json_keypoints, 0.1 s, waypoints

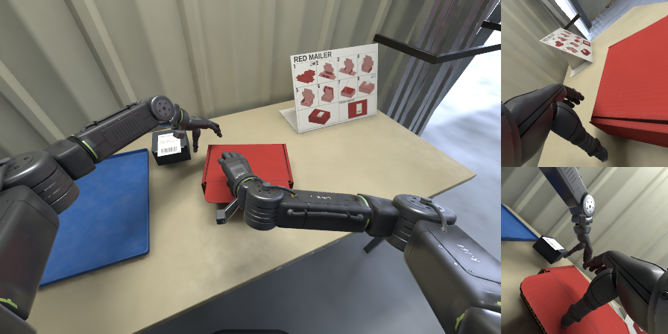R 498 63 905, 49 23 -84, 76 36 54, 81, tips 13 -11 103, 17 89 104, 4 89 105, -11 90 102, -24 88 85. L 672 146 878, 5 -12 -99, -66 74 -12, 81, tips 13 11 103, 18 -89 104, 4 -89 105, -11 -90 103, -23 -85 87. Base. Head 0 47. Camera 134 0 1336, 68 0 -73, 0 -100 0
{"right": {"points": [439.6, 36.1, 1006.7, 459.4, 45.2, 878.4, 536.3, 81.3, 932.3], "thumb": [13.5, -10.9, 103.1], "index": [17.5, 89.2, 104.1], "middle": [3.6, 89.4, 105.1], "ring": [-10.6, 90.4, 101.7], "little": [-24.0, 87.8, 85.3]}, "left": {"points": [666.4, 160.3, 997.3, 639.1, 183.4, 872.2, 705.4, 108.8, 884.3], "thumb": [12.8, 10.8, 103.2], "index": [17.6, -89.1, 103.9], "middle": [3.7, -89.3, 105.4], "ring": [-10.8, -89.8, 102.6], "little": [-22.7, -85.0, 87.2]}, "base": [0.0, 0.0, 0.000], "head": [0.002, 0.822]}

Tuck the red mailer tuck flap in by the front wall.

{"right": {"points": [437.2, 39.9, 989.9, 460.0, 50.5, 862.3, 535.6, 86.0, 918.4], "thumb": [13.9, -11.8, 102.4], "index": [17.4, 89.1, 104.5], "middle": [3.6, 89.1, 105.0], "ring": [-10.6, 90.5, 101.7]}, "left": {"points": [665.5, 157.1, 967.6, 639.2, 183.6, 842.9, 705.4, 108.6, 853.6], "thumb": [12.7, 10.8, 103.2], "index": [17.6, -89.5, 104.9], "middle": [3.7, -88.8, 105.1], "little": [-23.4, -86.9, 86.4]}, "base": [0.3, 0.6, 0.000], "head": [-0.001, 0.822]}
